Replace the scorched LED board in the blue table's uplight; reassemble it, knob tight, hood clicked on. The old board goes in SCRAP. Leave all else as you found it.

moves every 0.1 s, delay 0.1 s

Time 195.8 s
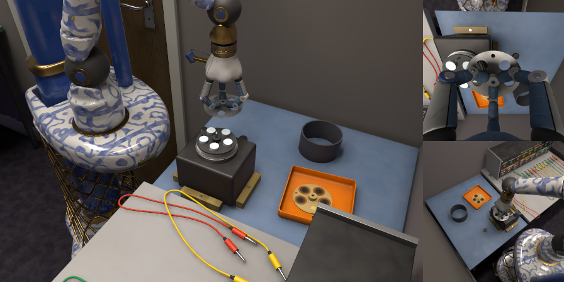C541 R505641444501600501584499554017t500483632i514508632m486508632e436540462

R492507464i495496496
R495510477
R497508489
hold
hold
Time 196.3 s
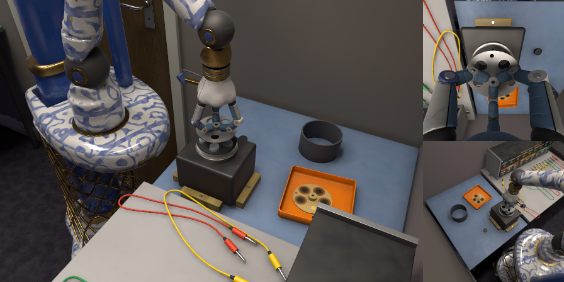C541 R501645429501600500585499553017t500483632i515507632m486508631e438540459

hold
hold
R500499500500501500500
R500500500500506500500
R501501500500510500500t500504497i494498497m505496497
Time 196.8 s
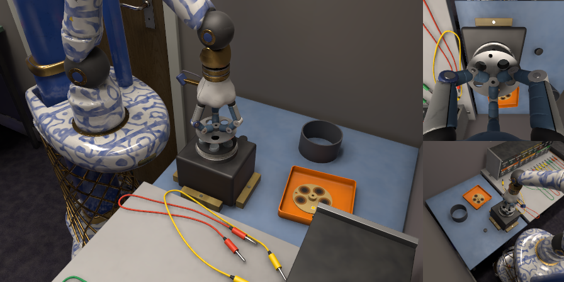C541 R501645429501600500586500552017t500483632i515507632m487508631e438540459

R500503500500507500500
R500505500500503500500e505501503
R500506500
R500506500
R500505499
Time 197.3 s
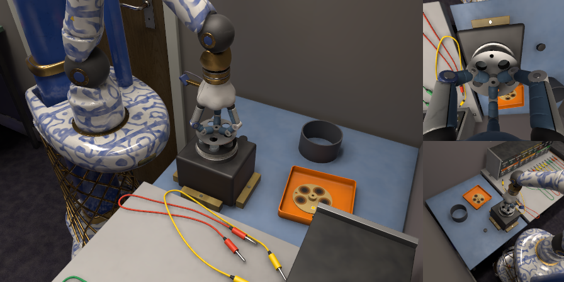C541 R502647430500600500590500544016t500483631i514508632m486507631e440541460

R500505500
R500506501
R499507500
R499505500
R500503500
